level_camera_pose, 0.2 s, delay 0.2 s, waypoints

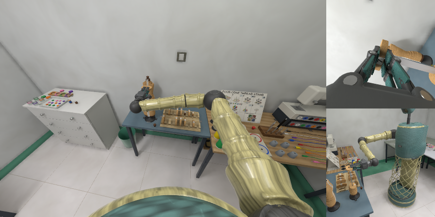R -141 462 791, 17 0 99, 1 100 0, 15. Base. Head -10 40. Camera 823, 0 64 77, 100 0 0
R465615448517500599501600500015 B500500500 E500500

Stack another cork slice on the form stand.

R465618448517500599501600500000
